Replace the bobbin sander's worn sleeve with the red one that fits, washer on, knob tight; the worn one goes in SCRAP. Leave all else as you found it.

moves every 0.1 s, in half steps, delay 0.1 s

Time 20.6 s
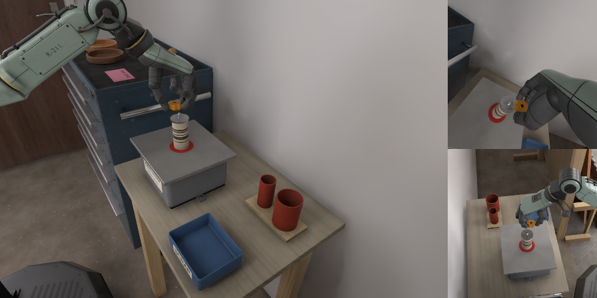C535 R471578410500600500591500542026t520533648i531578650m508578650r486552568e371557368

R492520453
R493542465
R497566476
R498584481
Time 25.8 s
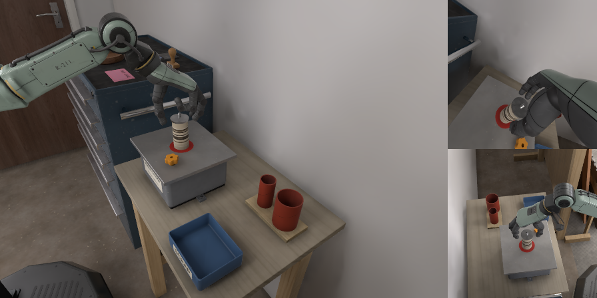C535 R473591418500600500591500542066t519514648i531599650m508599650r487548579e371557369

Rt500511500i500489500m500489500
Rt500510500i500489500m500489500
Rt500509500i500494500m500495500
Rt500499500i500498499m500499499
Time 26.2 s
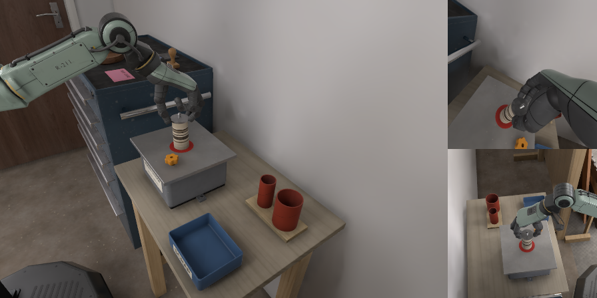C535 R473591418500600500591500542043t519524649i531587651m508587650r487548579e371557369

Rt501506499i499496499m500497499r500500498
Rt501512497i499493498m500493497r500500496
Rt501515497i499492499m500492498
Rt501516497i499490499m500491498r500500496
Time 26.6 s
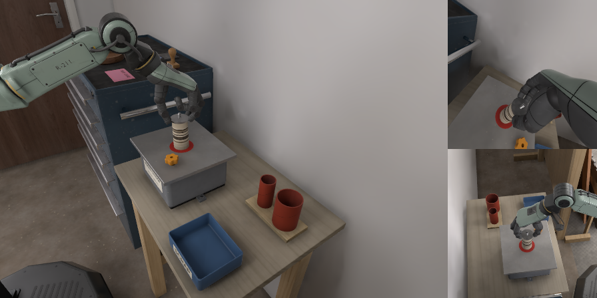C535 R473591418500600500591500542042t519525648i531586650m508587650r487548577e371557369

Rr500500497
Ri499491498r500500497
Rt501516497r500501497
hold
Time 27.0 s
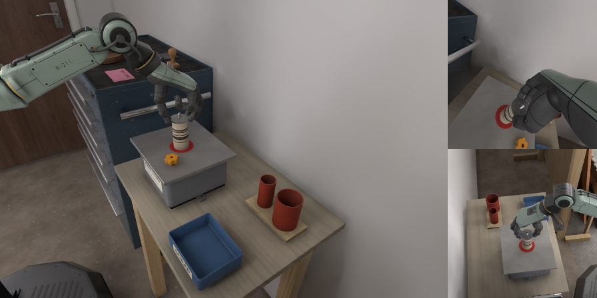C535 R473591418500600500591500542041t519525648i531585650m508586650r487548573e371557369

R498496499r500501497
R498488499
R500478500r500501497
R501466498
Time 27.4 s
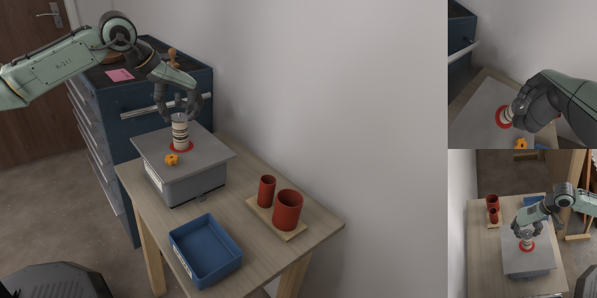C535 R473590418500600500591500542041t520525648i531585650m508586650r487550569e371557369

R499462493
R497470483r499501499
R494480468
R491490448
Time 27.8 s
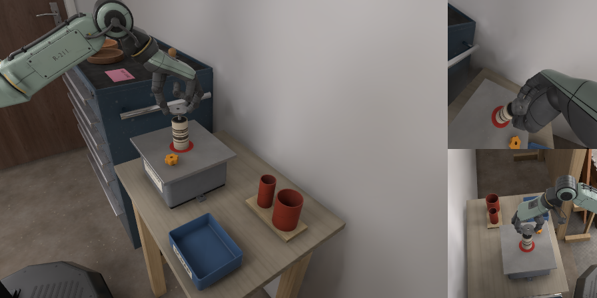C535 R472583415500600500591500542041t520525648i531585650m508586650r486551567e372557369

R489498438
R489502438
R490512445
R492526458
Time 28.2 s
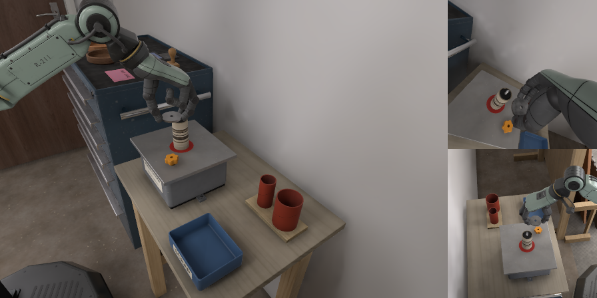C535 R470582402500600501591499542041t519525648i531585650m508586650r486551567e368558366

R495544470
R498558481
R498556490
R499546497
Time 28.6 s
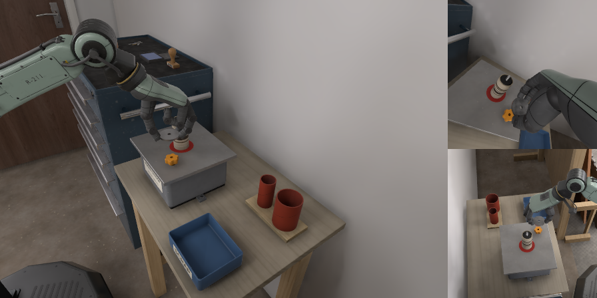C535 R469593396500600500591500542041t519525648i531585650m508586650r486551567e363558363

R500528500
hold
hold
hold
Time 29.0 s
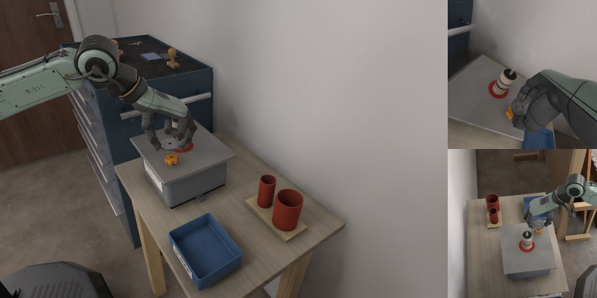C535 R469598396500600500591500542041t519525648i531585650m508586650r486551567e361559363

hold
R500500500
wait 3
R500522500
R500544500
R500546500
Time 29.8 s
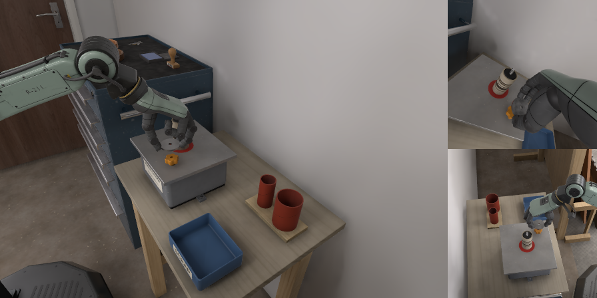C535 R469600396500600500591500542041t519525648i531585650m508586650r486551567e361559363

R503536499
R501520498
hold
hold
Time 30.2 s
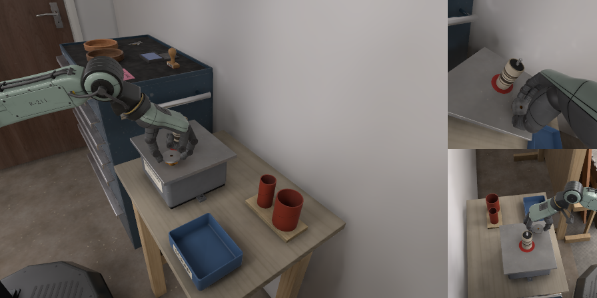C535 R469608396500600500591500542041t519525648i531585650m508586650r486551567e360559363

hold
R500502500t500512498i499494499m500493498
R502504501t500504500i500498500m500498500
Rt500499500i500501500m500501500
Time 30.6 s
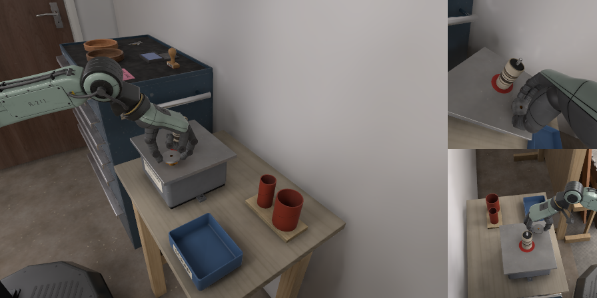C535 R469608396500600500591500542041t519525648i531585650m508586650r486551567e360559363

hold
Ri500501500m500501500
R500498500t500499500i500501500m500501500
R498482499t500497500i500503500m500503500
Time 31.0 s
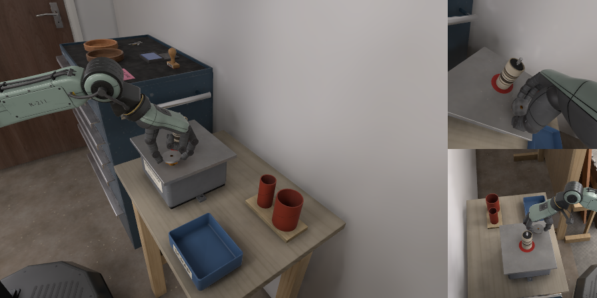C535 R469608396500600500591500542045t519523649i531587650m508588650r486551567e360559363

R500464500t500493500i500508500m500507500r500499504
R500444500t500491500i500510500m500509500r500499506
R501430503t500492500i500510500m500509500r500499507
R501420507r501499507
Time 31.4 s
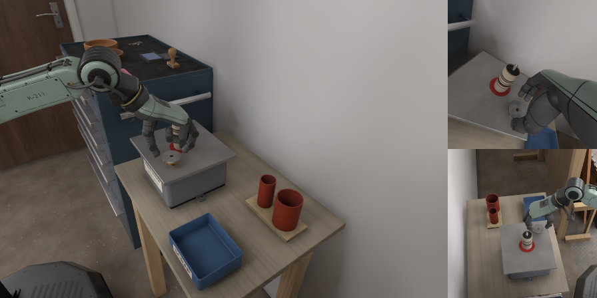C535 R469601396500600500591500542058t519517649i531594650m508594650r486550571e360559363

R503418513r501499506
R504432522r500499504
R506454532r500499502
R509476545r500499501
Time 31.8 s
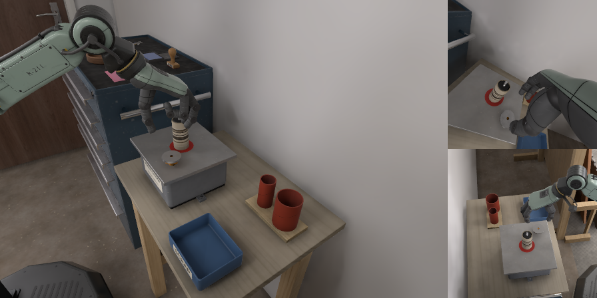C535 R469584399500600500591499542068t519512649i531600650m508600650r487549578e366558364

R508492556
R509498558
R509504556
R509516545
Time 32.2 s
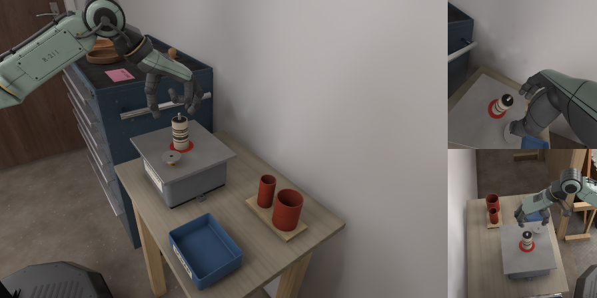C535 R471581410500600500591500542069t519512649i531600650m508600650r487548579e371557368

R504534531
R501550516
R500558504
R500552500
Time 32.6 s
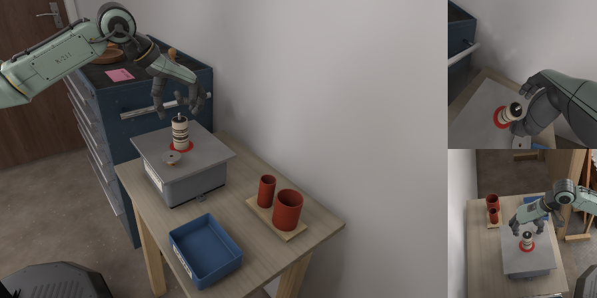C535 R473588418500600500591500542069t519512649i531600650m508600650r487548579e372557370

R500536500
R500518500
hold
hold
